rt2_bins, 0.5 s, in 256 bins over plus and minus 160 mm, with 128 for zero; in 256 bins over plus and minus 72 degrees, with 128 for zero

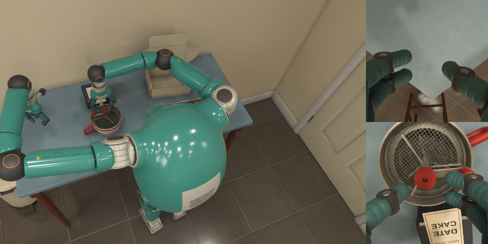R 374 173 976, -1 0 -100, 27 96 0, 38, tips 0 -28 146, 12 27 147, -12 27 147. L 374 448 1055, 2 2 -100, -84 -53 -3, 32, tips 0 25 146, 12 -24 147, -12 -24 147. Base. Camera -442 361 2129, 42 -35 -84, -51 -85 11

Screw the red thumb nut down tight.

0 128 128 128 128 128 234 178 128 128 128 128 128 128 128 128 128 128 128 128 128 128 128 191 128 128 128 128 128 128 128 128 128 128 128 128
